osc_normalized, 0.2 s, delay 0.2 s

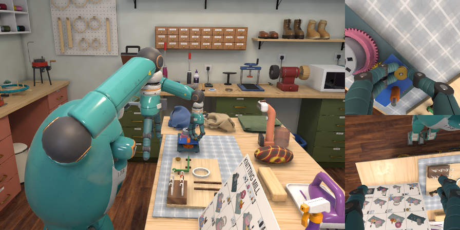R 307 -257 1218, 0 0 -100, 0 100 0, 126, tips 0 -75 146, 12 74 147, -12 74 147. L 440 442 955, 1 0 -100, 69 -72 0, 14, tips 0 15 144, 12 -15 146, -12 -16 146. Base. Camera 435 -989 1540, -9 95 -30, 100 9 1

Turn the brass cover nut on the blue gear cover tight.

[0.000, 0.000, 0.000, 0.000, 0.000, 0.000, -1.00, 0.000, 0.000, 0.000, 0.000, 0.000, 0.000, 0.000, 0.000, 0.000, 0.001, 0.001, 0.003, 0.004, 0.004, -0.096, 0.99, 0.000, 0.000, 0.000, 0.000, 0.000, 0.000, 0.000, 0.000, 0.000, 0.000, 0.000, 0.000]
